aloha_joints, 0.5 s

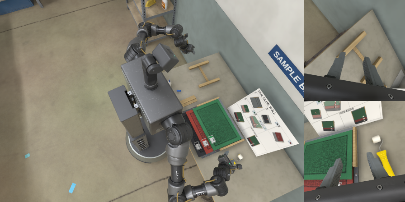R joints -34 41 41 120 -58 -15 -107, 371 -496 938, 72 21 -66, 8 -97 -22, 54. L joints 47 53 -49 111 -68 -41 -22, 569 329 966, 56 -10 -82, 45 -80 41, 40. Torso joints 830. Base. Camera -105 -370 2161, 15 35 -92, 90 -44 -3
[0.819, 0.917, -0.864, 1.932, -1.194, -0.709, -0.379, 0.36, -0.588, 0.712, 0.708, 2.086, -1.016, -0.262, -1.871, 0.49, 0.830, 0.000, 0.000, 0.000]

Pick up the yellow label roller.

[0.822, 0.917, -0.863, 1.934, -1.198, -0.709, -0.374, 0.36, -0.711, 0.729, 0.901, 2.079, -0.992, -0.203, -2.045, 0.49, 0.829, 0.000, 0.000, 0.001]
